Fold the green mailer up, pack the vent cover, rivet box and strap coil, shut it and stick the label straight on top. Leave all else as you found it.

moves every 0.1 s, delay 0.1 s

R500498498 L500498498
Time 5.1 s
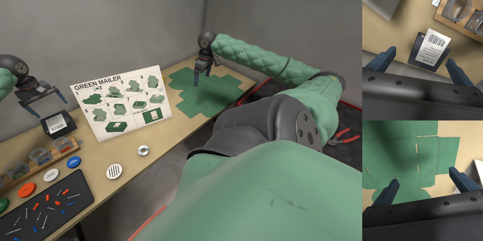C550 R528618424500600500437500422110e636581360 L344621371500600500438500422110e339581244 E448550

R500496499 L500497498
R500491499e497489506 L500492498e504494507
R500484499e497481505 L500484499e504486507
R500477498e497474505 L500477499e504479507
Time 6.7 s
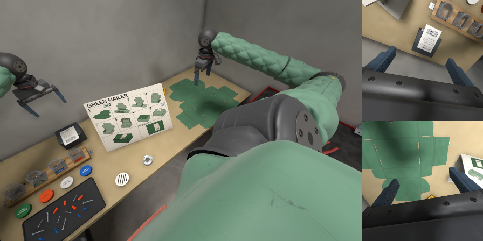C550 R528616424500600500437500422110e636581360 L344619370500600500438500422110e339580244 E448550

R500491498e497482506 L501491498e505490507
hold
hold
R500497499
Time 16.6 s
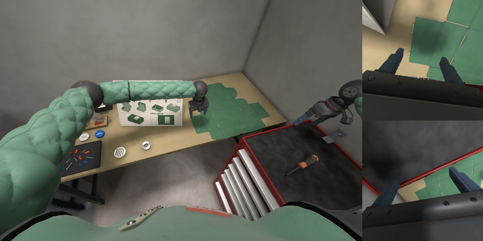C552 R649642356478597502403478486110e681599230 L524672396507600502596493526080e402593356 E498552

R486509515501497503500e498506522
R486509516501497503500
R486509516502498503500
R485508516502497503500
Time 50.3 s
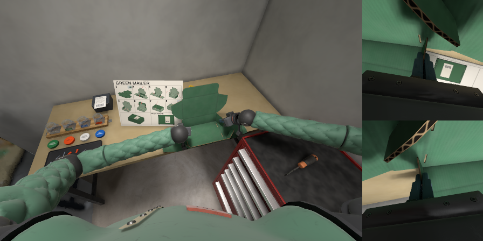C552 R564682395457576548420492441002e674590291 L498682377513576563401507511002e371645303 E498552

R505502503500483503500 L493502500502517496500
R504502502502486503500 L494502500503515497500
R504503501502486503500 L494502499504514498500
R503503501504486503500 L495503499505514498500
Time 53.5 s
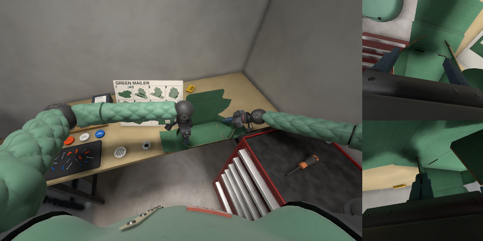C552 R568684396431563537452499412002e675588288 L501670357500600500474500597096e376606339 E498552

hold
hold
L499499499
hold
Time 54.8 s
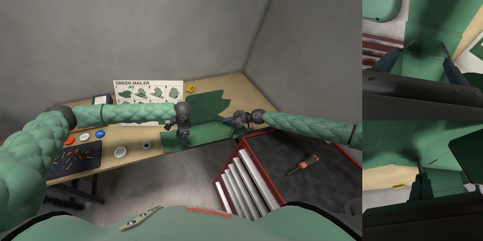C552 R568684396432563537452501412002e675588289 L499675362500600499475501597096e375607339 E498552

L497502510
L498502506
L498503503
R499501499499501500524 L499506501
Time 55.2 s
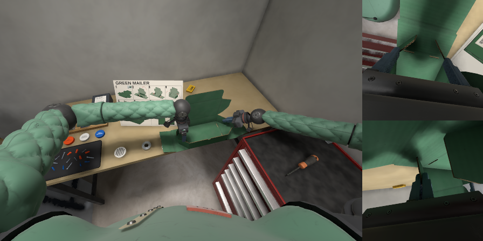C552 R568684396432563537452501412002e675588289 L498676366500600499475501597096e375606339 E498552

R499500498 L499506500
R501499497499500501540
R513486492
R525474485500499499540
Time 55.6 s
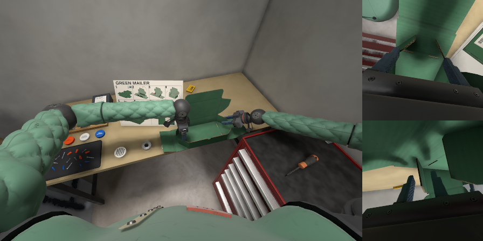C552 R570683394432563537452499412043e676587286 L498676366500600500475500597095e375606339 E498552

R522476485500493491540 L500505498500500500503
R512487489498485482532
R506495494497481476500
R506496495497481474500
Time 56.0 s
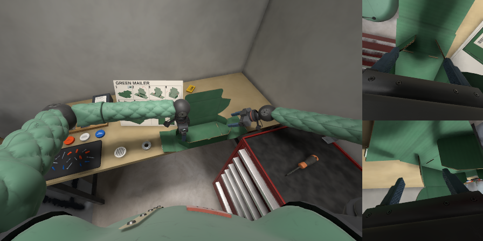C552 R577677390439575527465505406095e678578287 L497676366500600500475500597098e375606339 E498552

R505495495497481475500 L499506499
R503494495497481475500
R501494496497481475500e484497534
R500495496497480475500e482497536
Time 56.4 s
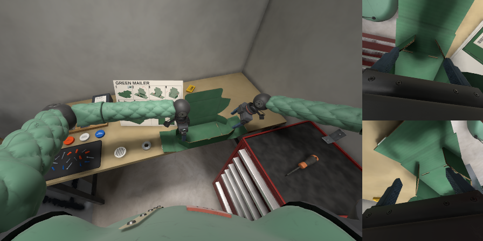C552 R579675388465593510495508400096e675576296 L498676366500600500475500597098e375606339 E498552

R499494497497480475500e479498538
R498496498497481476497e478499537
R498511499498488484500
R496528499499495493462
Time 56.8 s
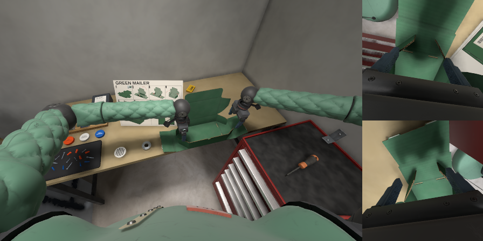C552 R580676387499600500525500403093e668575308 L498676366500600500475500597098e376606339 E498552

R491537495
R483535493500500500460
R472539494502501501471
R501500503501501500514 L499500502500500500500 B500500500
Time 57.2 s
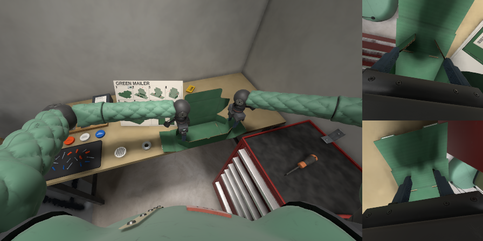C552 R579680387501600496527496404033e666578313 L498676367500600500474500597097e376607340 E498552

R501500504501500500500
hold
hold
hold
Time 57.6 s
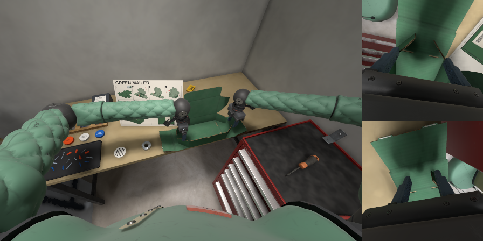C552 R579681386501600496527496404053e666577309 L497676366500600500474500597099e375606338 E498552

hold
hold
hold
hold
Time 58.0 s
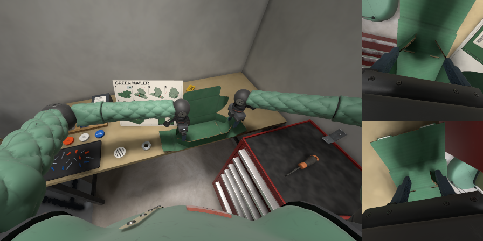C552 R579680386501600497527497404053e666577310 L497676366500600500474500597099e375606338 E498552

R500499504502501501540 L499504499
R501499507504501501540 L499506499
R499501504504501501540 L499506498
R496505500502500500532 L499506498
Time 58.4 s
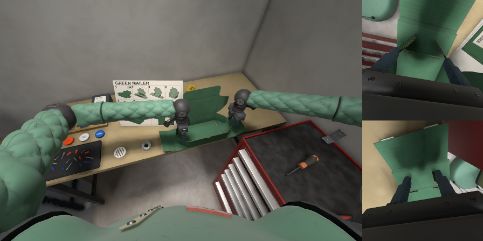C552 R579681388500600501526501403085e667578309 L498676366500600500474500597098e375606338 E498552

R495515499500500500500
R494524499500500500488 L499506499
R489520497
R485509495500500500460
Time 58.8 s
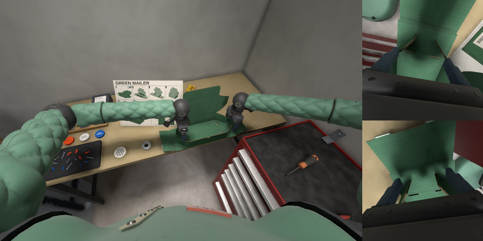C552 R577688388500600501526501403096e664582312 L497676366500600500474500597098e375606339 E498552

R484502495500500500464
R487499496500500500490
R485499495500500500476e491503510
R481499494500500500466e489503512
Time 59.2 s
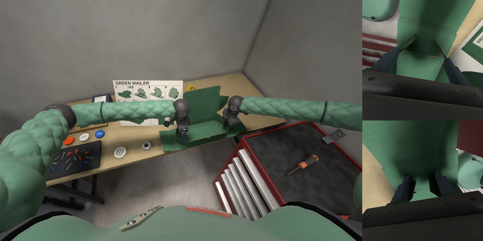C552 R570690386500600501526501403058e661584314 L497676366500600500474500597098e375606339 E498552

R476499493
R473499492500500500472
R473499492
R474499493500500500510
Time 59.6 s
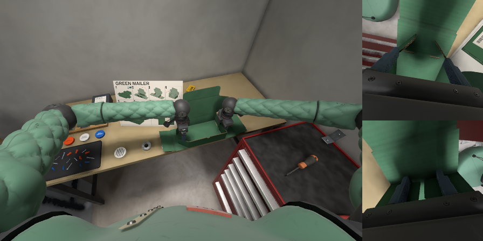C552 R560691384500600501526501403030e657587318 L497677366500600500474500597098e375607338 E498552

R479498494
R484498495500500500540
R490499496500500500540
R496499498500500500529
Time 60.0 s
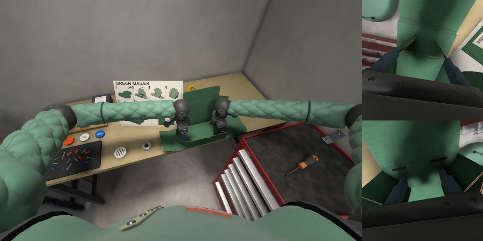C552 R554690382500600501526501403092e654589321 L498677366500600500474500597098e376607338 E498552

hold
hold
R499498499
R497498498501500500490
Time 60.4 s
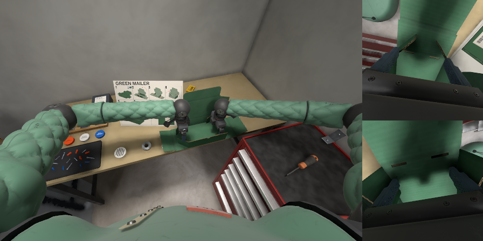C552 R553691382500600501526501403110e654589321 L498677366500600500475500597098e376607338 E498552

R497498498501500500490
R498499498500500500490
R499499499500500500490
R499499500500500500490
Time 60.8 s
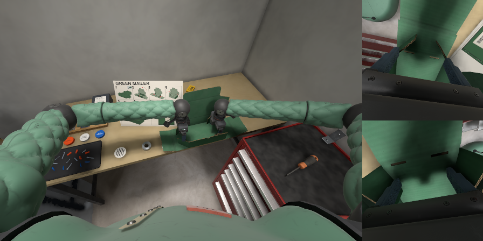C552 R553690381500600501526501403099e654589321 L498677366500600500475500597098e376607338 E498552

R499498499500500500490
R499498499500500500490
R499499499500500499490
R500499499500500499490
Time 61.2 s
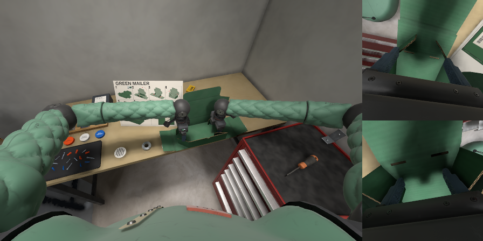C552 R553690382500600501526501403079e654589321 L498677366500600500475500597098e376607338 E498552

R499499499500500500490
R501498500500500500490
R511497503500500500490
R524495506501500500490e509492494
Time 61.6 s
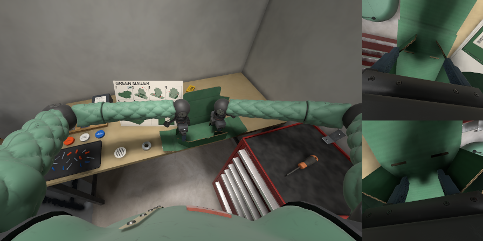C552 R555690382500600501526501403059e655588320 L498677366500600500475500597098e376607338 E498552

R534490508501500500490e514487490
R539483509500503500460e516485487
R535479508497515502460
R528480506494528504472
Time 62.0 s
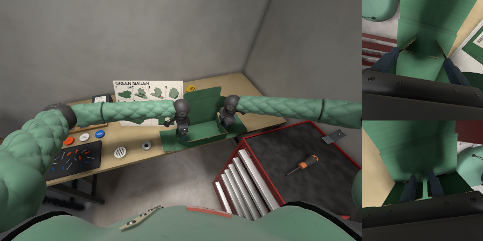C552 R569684386499600500517500401008e662582313 L498677366500600500475500597098e375607338 E498552

R527483506493535504500
R528487506493536504500
R531490507493537504500e510495488
R531492507492537505500e509494489
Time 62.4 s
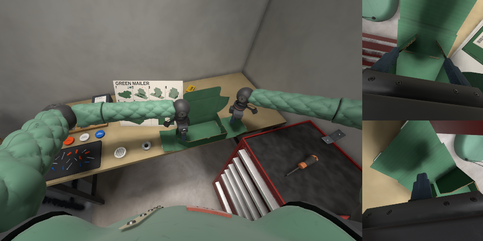C552 R582679389490599492465489407000e668579306 L498676366500600500475500597098e375606338 E498552

R531493508493537505500
R531494508493537504500
R532496508493537504500
R530500508493535504500
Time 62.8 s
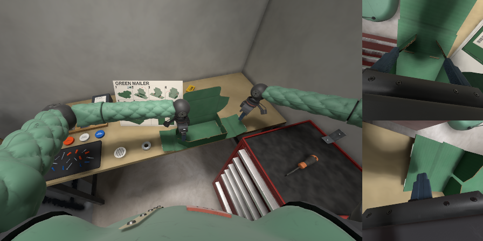C552 R597677393476597491419475446000e673577299 L497676366500600500475500597098e375606338 E498552

R526509508494532504500
R520516506495526503500
R511512503497515502500
hold
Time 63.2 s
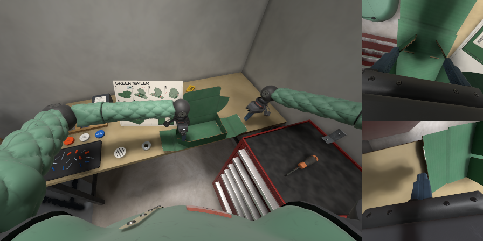C552 R605682396470595493408469475000e674579296 L497676366500600500475500597098e375606338 E498552

hold
hold
hold
hold
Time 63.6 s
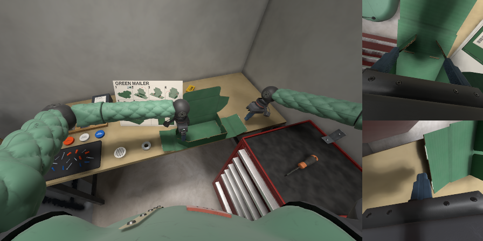C552 R605682396470595493408469475000e674579295 L497676366500600500475500597098e375606338 E498552

hold
R499499500
hold
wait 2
R494518499499500505500e491511511
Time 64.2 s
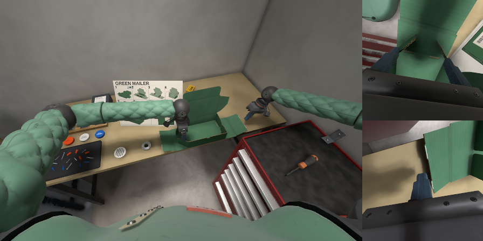C552 R605682396470595493408469475000e674579296 L497676366500600500475500597098e375606338 E498552

R490534499497500512500
R485524497494500521500
R483503495492500527510
R486488495493500526507
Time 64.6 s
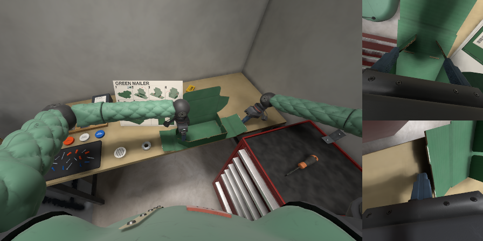C552 R599691395445582486420443479000e671588297 L497677366500600500475500597098e375606338 E498552

R488483496495500522520
R486481496497500513500
R483483495499500506536
R480484494499500503500
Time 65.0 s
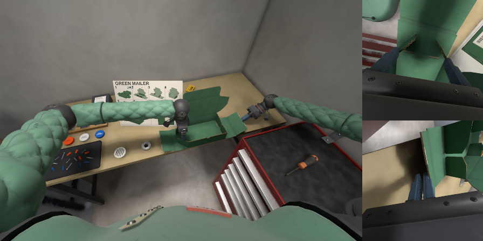C552 R593685394429568482435427482027e670591296 L497677366500600500475500597098e374606338 E498552

R478486493499500504532e496502507
R477492493499500503500
R477498492499500501508
R477500493
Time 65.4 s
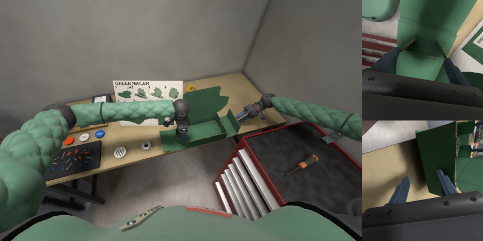C552 R585681391426565481438424483067e670590296 L497676366500600500475500597098e375606338 E498552

R478500493
R477501493
R476501492
R476497492
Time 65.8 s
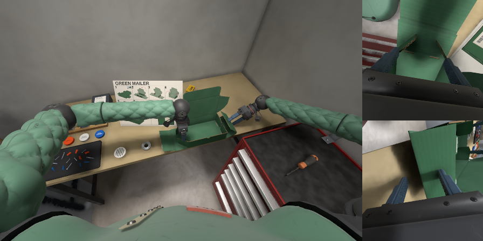C552 R575682389426564481438424484067e669592297 L497676366500600500475500597098e375606338 E498552

R478492493e495501508
R478486494e496498508
R479483494501500498491e497497508
R479489493503500490500e497492511
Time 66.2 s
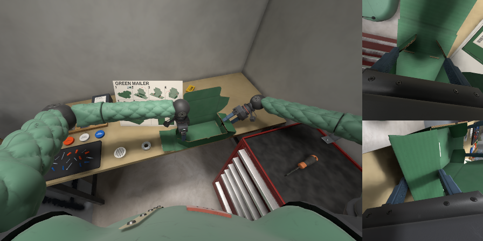C552 R567677386427565481437424483067e669590298 L497677366500600500475500597098e375606338 E498552

R478495493506500481484
R478499495512504478500
R480501496517508480495
R487505498520508481500e498488510
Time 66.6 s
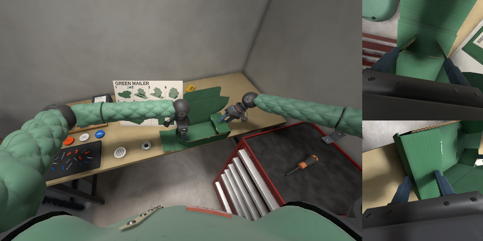C552 R559677384448585497417448478048e670584301 L497676366500600500475500597098e375606338 E498552

R495510499520506481500e496492511
R499513501519505482490
R503517503520504482490
R503520503520503483490
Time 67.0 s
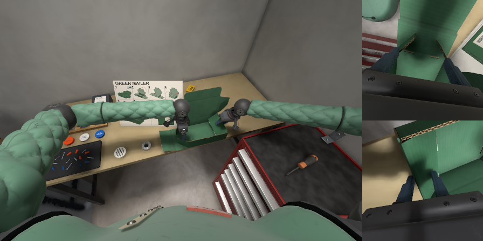C552 R559683386477592530405485474030e669583304 L497676367500600500475500597098e375606339 E498552

R504518504519503487485
R502516504517502492486
R502513503511501496500
R500512501505500500491
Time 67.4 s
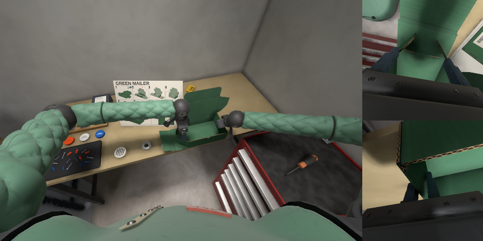C552 R561686388488586550403501475014e667590303 L498676367500600500474500597098e375607339 E498552

R500509501502500501492
R498507500501500500494
R498506499499500500494
R498505499499500500495
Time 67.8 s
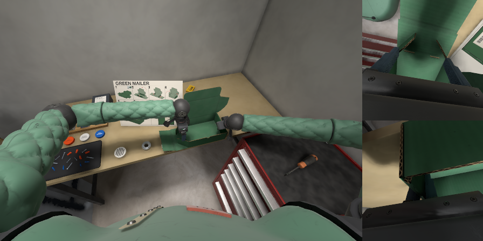C552 R561687388487585551403500475009e667590301 L497676367500600500474500597098e375607339 E498552

R497505499499500500495
hold
hold
hold
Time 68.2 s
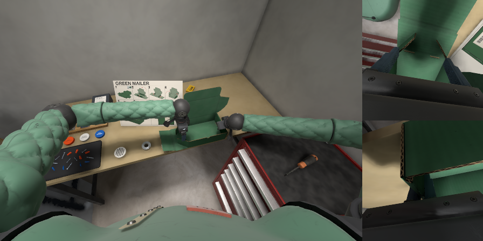C552 R561687388487585551403500475008e667590301 L497676367500600500474500597098e375607339 E498552

hold
hold
hold
R497508499501500500507
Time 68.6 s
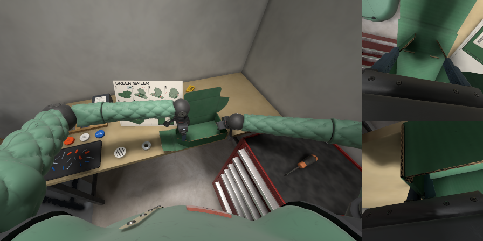C552 R561687388487585551403500475008e667590301 L497676367500600500474500597098e375607339 E498552

R497512499
R497518499
R497521499501500500507
R498522498500500500500e492510506
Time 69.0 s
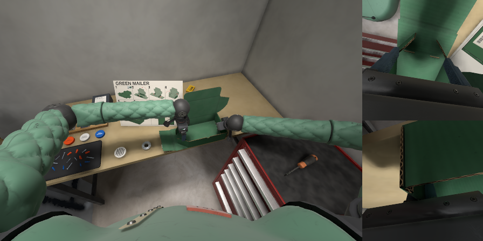C552 R561690388487585551403501475009e667592302 L497677367500600500474500597098e375607339 E498552

R497524499
R497522500503500501507
R497522500504500501510
R497521501505500501505
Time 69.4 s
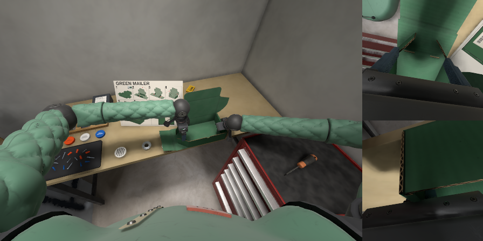C552 R561692389487587548403500474020e666591304 L498677368500600500474500597098e376607340 E498552

hold
hold
R498519502507501501500
hold
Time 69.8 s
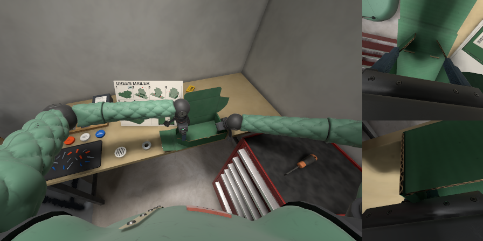C552 R561692388486588546404499474015e667591305 L498677368500600500474500597098e376607340 E498552

R499518502
R499511502
R499504502
R498496502
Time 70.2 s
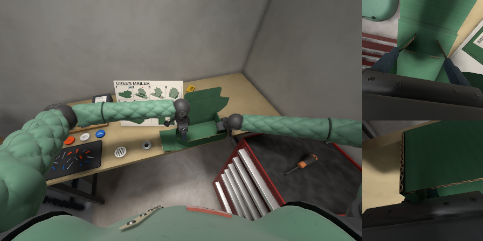C552 R561691388486587547404499473015e667591303 L498676367500600500474500597098e376607340 E498552

R499490502
R499491501
hold
hold
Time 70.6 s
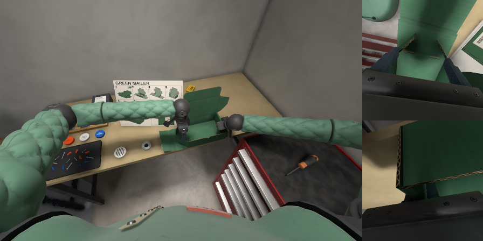C552 R560688388486585551403500474015e668591301 L497676366500600500474500597098e375606339 E498552

hold
R500503499 L497499498
R500506499500500500485 L491493497
R500505499 L476491494
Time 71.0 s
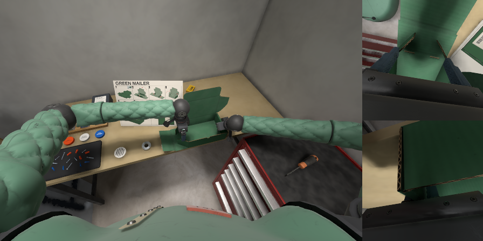C552 R560690387486585552403500474009e667592300 L495675365500600500474500597098e373606338 E498552

R499503498 L464494491500500500497
R499505498 L473514493
R499507499 L489533496
R500508499 L501539499e509516497
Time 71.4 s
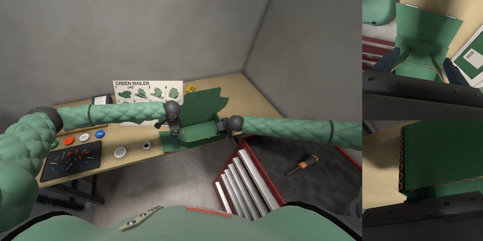C552 R561690388487585552403500474009e668592301 L487681364500600500474500597095e366607333 E498552

L505533501500500500489e511513500
L510520504
L514511504501500500470
L514503503
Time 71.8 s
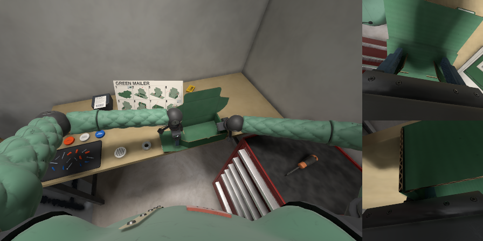C552 R561690388486585552403500474009e668592301 L491691365500600500474500597064e371611333 E498552

L511500502500500500490
L514499503500500500476
L518499505500500500470
L522499506
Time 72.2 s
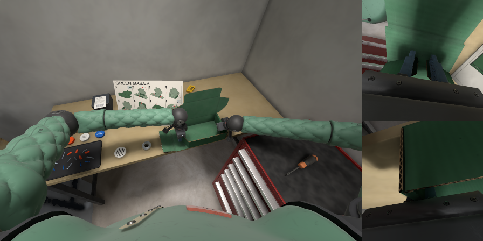C552 R561690388486585552403500474009e668592301 L497691367500600500474500597023e377613336 E498552

L525499506500500499507
L526500506
L523499505500500500536
L520499505
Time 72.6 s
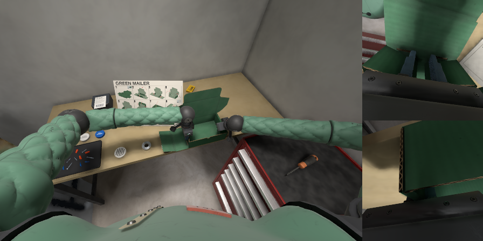C552 R561690388486585552403500474009e667592301 L507692370500600500474500597051e387615340 E498552

L515499504500500500540e518500508
L508499501501499500540
L502499500501500500530
L499499499
